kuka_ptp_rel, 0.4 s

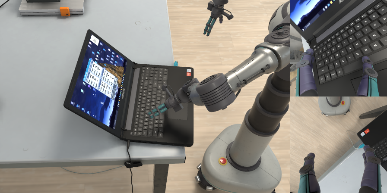R joints 125 -12 40 86 -35 -48 -31, 325 28 191, 0 0 -100, 0 100 0, 83, tips 0 -50 96, 8 49 97, -8 49 97. L joints 67 80 60 112 5 61 -8, 278 412 55, 50 50 -70, 16 -85 -50, 83, tips 0 50 96, 8 -49 97, -8 -49 97. Torso joints 379. Camera -141 920 990, 42 -45 -79, -73 -69 0

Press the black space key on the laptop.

L: SET_thumb({thumb_x 0.0, thumb_y 0.7, thumb_z -1.0})
